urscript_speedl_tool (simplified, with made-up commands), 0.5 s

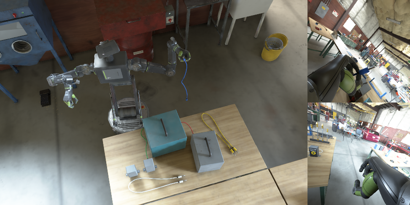R -742 1672 974, 26 91 -32, -26 -25 -93, 16, tips 17 25 106, 17 68 107, 6 44 74, -10 40 66, -21 39 59. L 157 1481 1227, -3 14 -99, -99 14 5, 0, tips 16 -37 106, 19 -54 108, 6 -45 62, -10 -43 55, -22 -42 51. Base. Camera 2040, -5 86 51, 100 6 0

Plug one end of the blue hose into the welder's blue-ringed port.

right: speedl(in_tool([0.001, 0.000, 0.000, 0.00, 0.00, 0.00]), a=5)
right: rq_move(213)
right: set_thumb([0.000, 0.000, 0.000])
right: set_index([0.000, 0.000, 0.000])
right: set_middle([0.000, 0.000, 0.000])
right: set_ring([0.000, 0.000, 0.000])
right: set_little([0.000, 0.000, 0.000])
left: speedl(in_tool([0.163, -0.043, 0.009, 0.38, 0.17, -0.07]), a=5)
left: rq_move(254)
left: set_thumb([0.000, 0.000, 0.000])
left: set_index([0.000, 0.000, 0.000])
left: set_middle([0.000, 0.000, 0.000])
left: set_ring([0.000, 0.000, 0.000])
left: set_little([0.000, 0.000, 0.000])
set_base([0.000, 0.000, 0.000])
